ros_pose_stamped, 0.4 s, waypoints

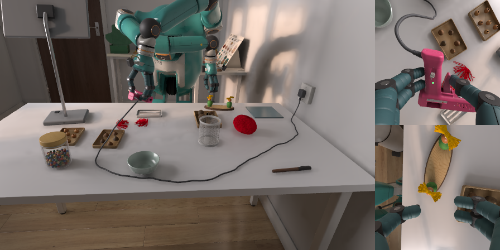R 272 242 100, 0 4 -100, 94 34 1, 48, tips 0 -33 129, 12 32 131, -12 32 130. L 601 -41 176, 12 -21 -97, -49 -86 13, 36, tips 0 27 146, 12 -27 147, -12 -27 147. Base. Camera 1417 193 452, -90 -5 -43, -7 100 3
right_pose: {position: {x: 0.2724, y: 0.2423, z: 0.1003}, orientation: {x: -0.576, y: -0.817, z: -0.016, w: 0.011}}
right_gripper: {position: 0.0477}
right_thumb: {thumb_x: 0.0000, thumb_y: -0.0329, thumb_z: 0.1294}
right_index: {index_x: 0.0115, index_y: 0.0318, index_z: 0.1307}
right_middle: {middle_x: -0.0115, middle_y: 0.0320, middle_z: 0.1305}
left_pose: {position: {x: 0.6007, y: -0.0409, z: 0.1756}, orientation: {x: 0.961, y: -0.249, z: 0.085, w: 0.088}}
left_gripper: {position: 0.0362}
left_thumb: {thumb_x: 0.0000, thumb_y: 0.0265, thumb_z: 0.1460}
left_index: {index_x: 0.0115, index_y: -0.0269, index_z: 0.1469}
left_middle: {middle_x: -0.0115, middle_y: -0.0268, middle_z: 0.1472}
base: {forward: 0.0000, left: 0.0000, turn_left: 0.000}

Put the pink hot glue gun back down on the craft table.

right_pose: {position: {x: 0.3768, y: 0.2646, z: 0.0990}, orientation: {x: -0.655, y: -0.726, z: -0.143, w: 0.151}}
right_gripper: {position: 0.0488}
right_thumb: {thumb_x: 0.0000, thumb_y: -0.0327, thumb_z: 0.1293}
right_index: {index_x: 0.0115, index_y: 0.0312, index_z: 0.1305}
right_middle: {middle_x: -0.0115, middle_y: 0.0326, middle_z: 0.1313}
left_pose: {position: {x: 0.6005, y: 0.0135, z: 0.1298}, orientation: {x: 0.969, y: -0.238, z: 0.038, w: 0.043}}
left_gripper: {position: 0.0212}
left_thumb: {thumb_x: 0.0000, thumb_y: 0.0169, thumb_z: 0.1432}
left_index: {index_x: 0.0115, index_y: -0.0206, index_z: 0.1457}
left_middle: {middle_x: -0.0115, middle_y: -0.0197, middle_z: 0.1456}
base: {forward: 0.0001, left: 0.0001, turn_left: 0.000}
